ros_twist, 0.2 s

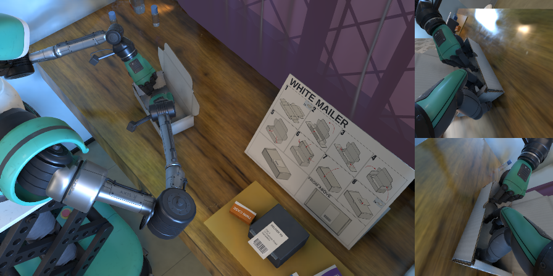R 477 -91 16, 24 -6 -97, 36 93 3, 41, tips 8 10 123, 14 90 125, 6 44 73, -10 40 65, -21 40 58. L 514 44 20, 28 -1 -96, 23 97 6, 14, tips 15 -27 123, 17 -63 124, 6 -49 67, -10 -43 56, -22 -42 51. Base. Camera -27 -786 1185, 39 39 -84, 70 -71 0

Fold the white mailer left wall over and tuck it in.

right_twist: {linear: {x: 0.000, y: 0.000, z: 0.000}, angular: {x: 0.00, y: 0.00, z: 0.00}}
right_gripper: {position: 0.042}
right_thumb: {thumb_x: 0.000, thumb_y: 0.000, thumb_z: 0.000}
right_index: {index_x: 0.000, index_y: 0.000, index_z: 0.000}
right_middle: {middle_x: 0.000, middle_y: 0.000, middle_z: 0.000}
right_ring: {ring_x: 0.000, ring_y: 0.000, ring_z: 0.000}
right_little: {little_x: 0.000, little_y: 0.000, little_z: 0.000}
left_twist: {linear: {x: 0.000, y: -0.009, z: -0.015}, angular: {x: 0.00, y: 0.00, z: 0.02}}
left_gripper: {position: 0.013}
left_thumb: {thumb_x: 0.005, thumb_y: 0.006, thumb_z: 0.000}
left_index: {index_x: 0.001, index_y: -0.011, index_z: 0.001}
left_middle: {middle_x: 0.000, middle_y: 0.000, middle_z: 0.000}
left_ring: {ring_x: 0.000, ring_y: 0.000, ring_z: 0.000}
left_little: {little_x: 0.000, little_y: 0.000, little_z: 0.000}
cmd_vel: {linear: {x: 0.000, y: 0.000}, angular: {z: 0.00}}
